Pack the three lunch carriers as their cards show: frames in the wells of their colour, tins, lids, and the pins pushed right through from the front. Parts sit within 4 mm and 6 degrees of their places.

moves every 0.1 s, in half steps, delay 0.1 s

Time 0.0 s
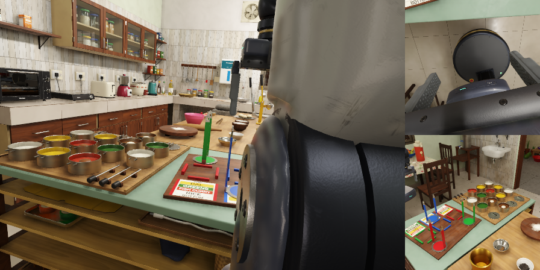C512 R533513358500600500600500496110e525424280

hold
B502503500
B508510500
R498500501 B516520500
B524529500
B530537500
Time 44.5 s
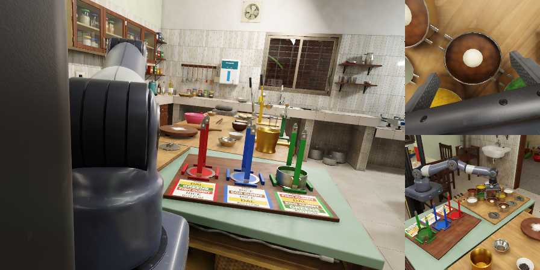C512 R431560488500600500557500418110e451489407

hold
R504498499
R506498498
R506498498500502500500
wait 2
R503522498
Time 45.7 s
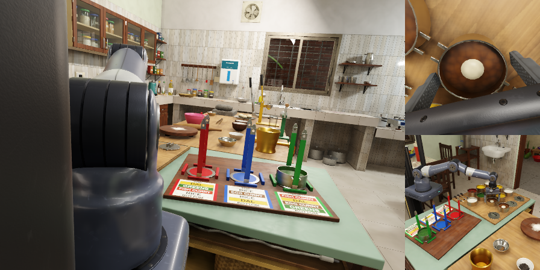C512 R432569488500600500556500417110e452492408

R502498499
R502498499500500500474
hold
hold
hold
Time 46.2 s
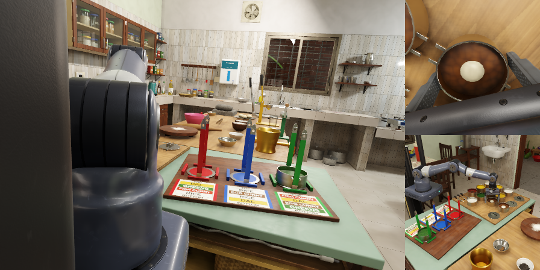C512 R432570488500600500556500417098e452493408

hold
hold
R502492499
R502470499
R503442498
R511420495
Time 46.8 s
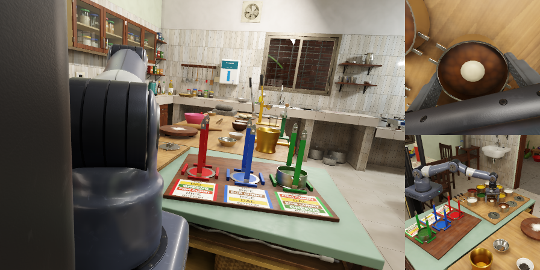C512 R432568489500600500556500417096e452492408

R523412491500498500500
R549420482
R573436471500498500500
R585446467
R590444467500496500500
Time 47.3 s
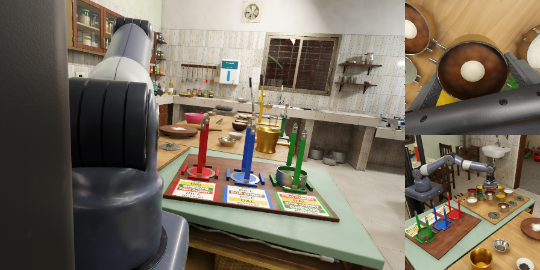C512 R444547484500600500557500418096e460470401

R590446467
R590446467500498500500
R591446465500498500500
R590446467500496500500
R590446467
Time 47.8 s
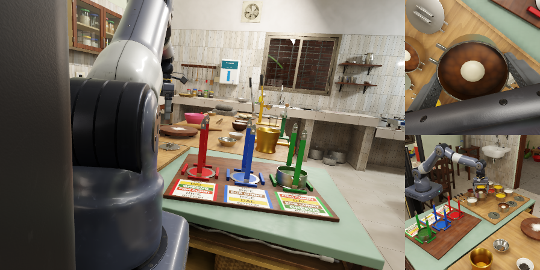C512 R468533475500600501559501420096e472455391

R590446467500498500500
R590446467500498500500
R591448465500496500500
R591460465
R596474465499498498500
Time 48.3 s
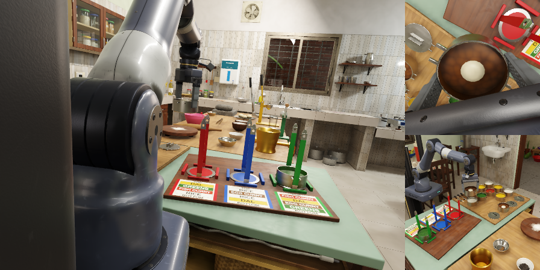C512 R490520467499600501562501421096e481448383

R599484462499496498500
R599490462
R602492463502498499500
R602494463502498499500
R602494460500496500500
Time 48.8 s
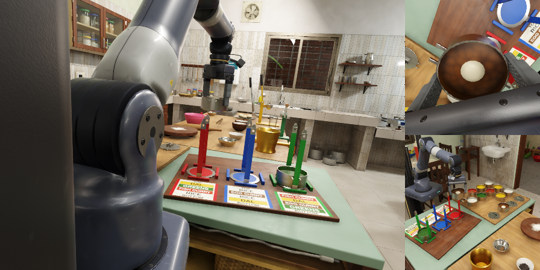C512 R517516457500600501564501423096e491444377

R600494461
R599494462499498498500
R600494461499496498500
R599494462500496500500
R600494464
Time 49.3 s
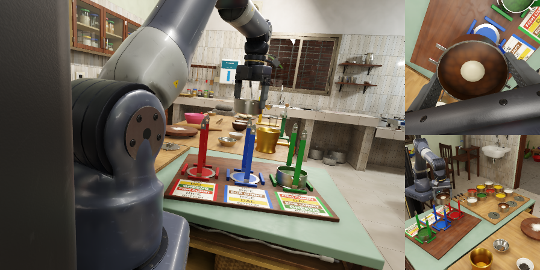C512 R547515445500600500567500425096e505446373

R599492462502498499500
R600494461502496499500
R599494462499496498500
R590498467499496498500
R567510473
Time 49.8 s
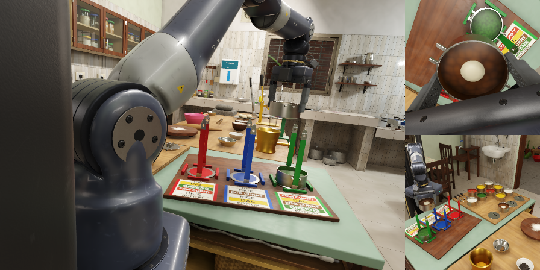C512 R571514436500600501569501427096e516451372

R537520483
R517514493
hold
hold
hold
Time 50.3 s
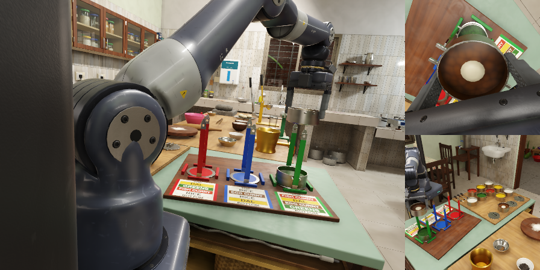C512 R582518433500600500569500428096e522456372

hold
hold
R493498498
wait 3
R499516498
R497538500
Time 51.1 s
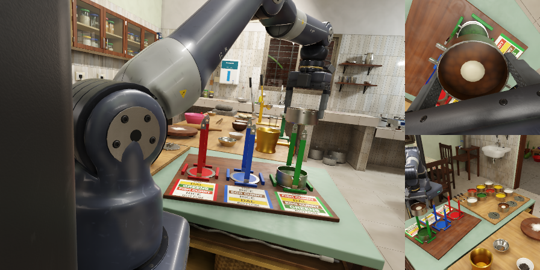C512 R581518433500600500569500428096e522455372

R497556500
R499564498
R499570498
R499576498
R499584498
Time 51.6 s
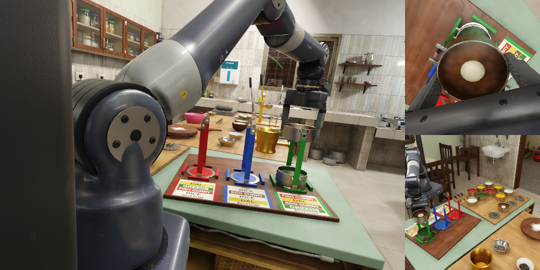C512 R581533433500600500569500428096e523457374

R499586498
R498576497
R498560497
R499536498
R499522498
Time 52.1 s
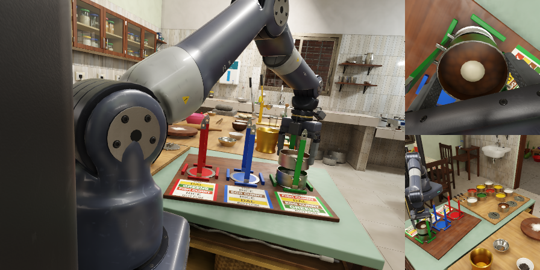C512 R581555433500600500569500428096e526464377

R499508498
hold
hold
R499498498500500500515
hold
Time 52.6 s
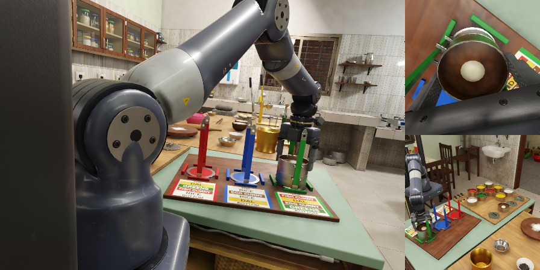C512 R581559433500600500569500428098e527465378

hold
hold
R499482498
R499452498
R496422498
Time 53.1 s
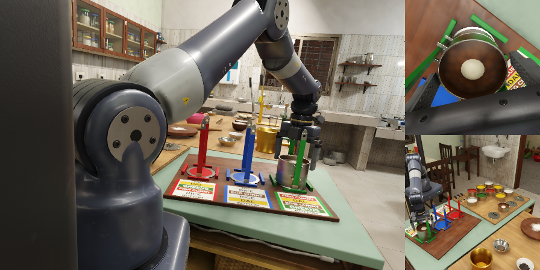C512 R581556433500600500569500428110e527465377

R492402499
R486394501
R480392500
R473408497
R465436496500502500500
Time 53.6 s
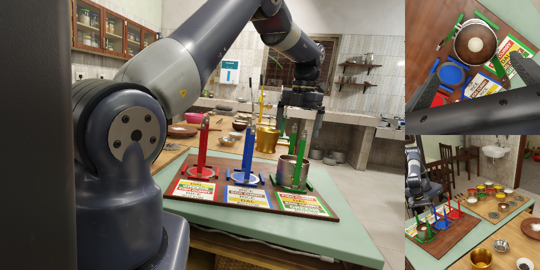C512 R578530433500600500569500428110e521455373

R444464499
R416486500500502500500
R397496499
R389498497501502502500
R390498499501504502500
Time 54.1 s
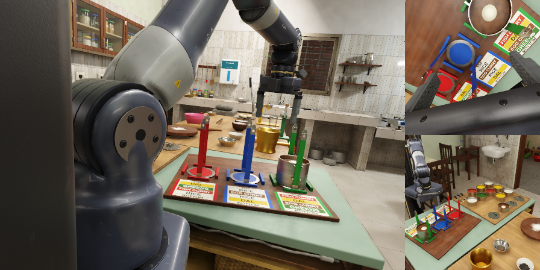C512 R557523433501600501568500427110e509444368

R390498499
R390498499498502501500
R392498498498504501500
R390500499
R390500499
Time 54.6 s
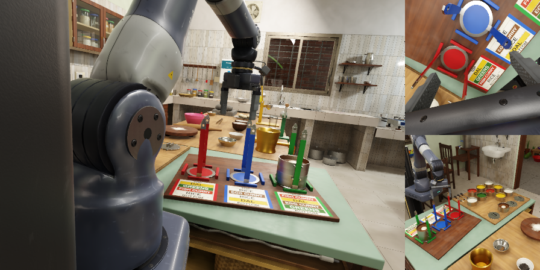C512 R527523433500600500566500424110e494436362

R390498499501502502500
R392498498501504502500
R392498498
R392500498498502501500
R393506499498502501500
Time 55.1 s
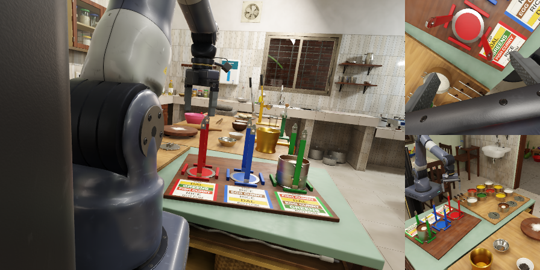C512 R497523434500600501564500423110e482431357

R396518500
R397526499501502502500
R397530499501504502500
R400532499
R397532499498502501500
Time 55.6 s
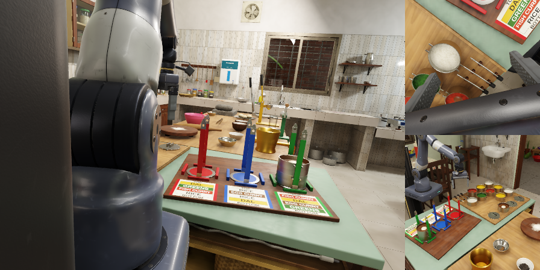C512 R465530434500600500562500421110e471432359

R400530499
R397530499501504502500
R397530499
R397532499501502502500
R397532499
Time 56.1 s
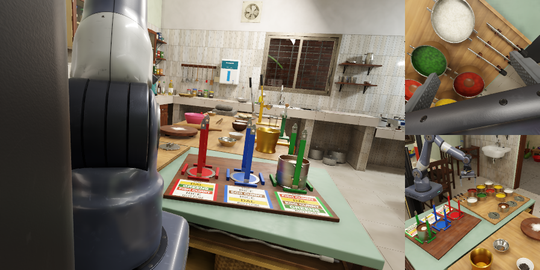C512 R440538434500600500560500420110e462435364

R397530499501502502500
R397532499498504501500
R397532499
R400530499501502502500
R400530499501502502500
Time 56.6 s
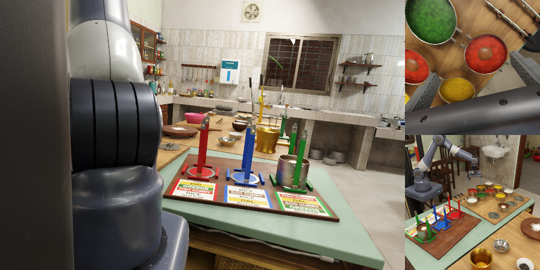C512 R411547435500600500558500419110e447443371

R397530499501502502500
R400532499501502502500
R422534498
R452538498498502501500
R474530499
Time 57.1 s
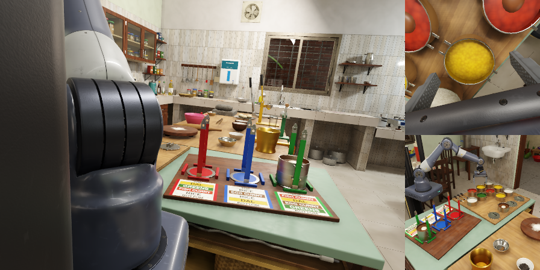C512 R386557435500600500557500418110e432455376

R492512499501500502500
hold
hold
hold
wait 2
R506498501
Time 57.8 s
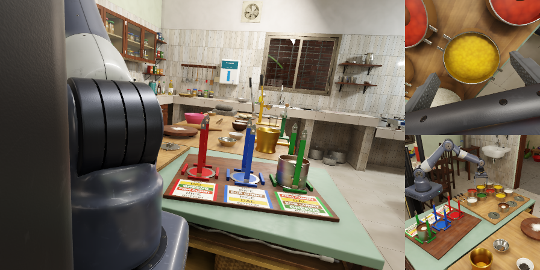C512 R384560435500600500556500417110e429458377

R507498500
hold
hold
hold
R500522500
R500546500
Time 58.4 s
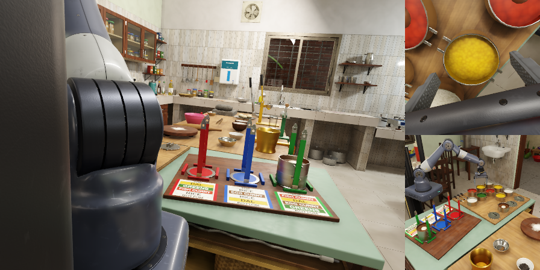C512 R385560435500600500556500417110e430457377

R500548500
R502536499
R502518499
hold
hold
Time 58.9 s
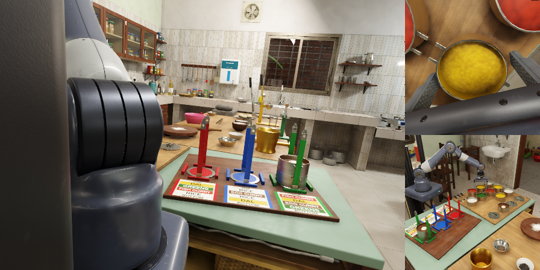C512 R385570435500600500556500417110e427462380

R502498499500500500474
R502498499
hold
hold
R502492499
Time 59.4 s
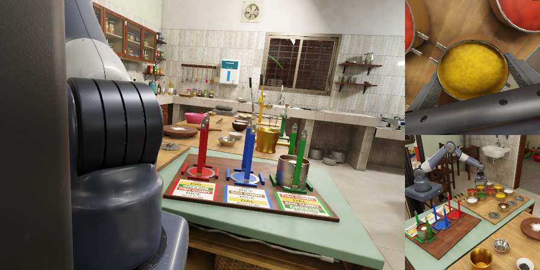C512 R385570435500600500556500417096e427463380

R502470499
R503442500
R509422498
R523416498
R553428498
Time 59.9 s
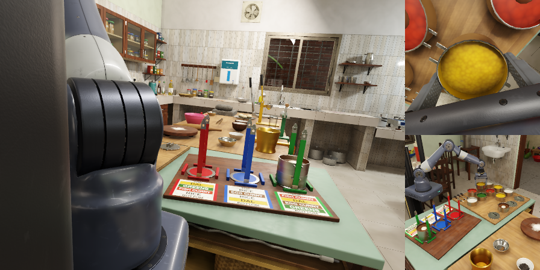C512 R385559435500600500556500417096e430458378

R582448500500498500500
R595462497
R600462498500498500500
R603462499500496500500
R603464499
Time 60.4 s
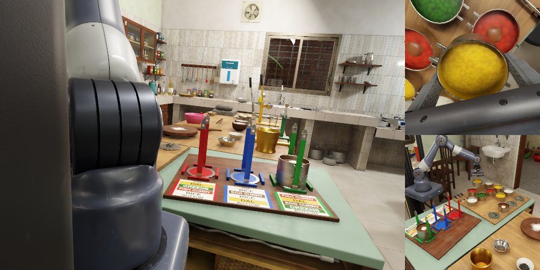C512 R406545435499600500557500418096e444445372

R602464497
R602462497502498499500
R600464498
R602464500499498498500
R602464500499496498500
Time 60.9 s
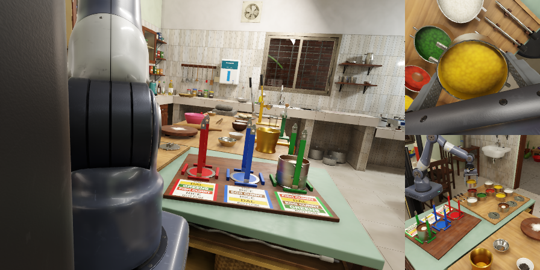C512 R436535434499600501559501419096e461435364

R603462499
R600464498500498500500
R602462500500498500500
R603464499500498500500
R600464498
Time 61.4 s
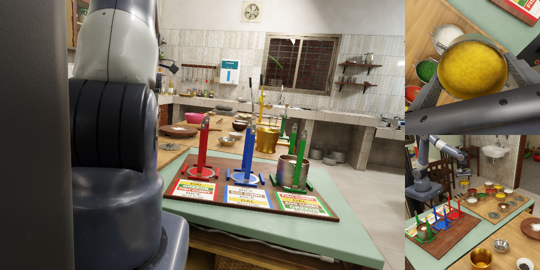C512 R461526434499600500561501421096e470431358

R603462499502498499500
R600464498500496497500
R605472498
R606482499500498500500
R607490501500498500500
